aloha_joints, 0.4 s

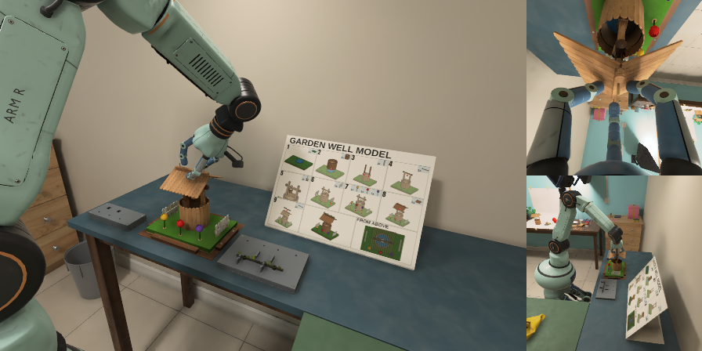R joints 20 10 107 -136 -71 -14, 418 12 197, 7 63 -78, -90 38 23, 36, tips 0 -25 147, 23 15 147, -21 12 147. Torso joints 184. Base. Camera -148 -398 454, 87 31 -37, 35 -94 4
[0.348, 0.170, 1.863, -2.370, -1.245, -0.246, 0.25, 0.000, -0.025, 0.147, 0.023, 0.015, 0.147, -0.021, 0.012, 0.147, 0.184, 0.000, 0.000, 0.000]

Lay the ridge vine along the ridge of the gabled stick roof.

[0.353, 0.130, 1.817, -2.389, -1.310, -0.188, 0.23, 0.000, -0.026, 0.147, 0.020, 0.012, 0.147, -0.021, 0.012, 0.147, 0.184, 0.000, 0.000, 0.000]
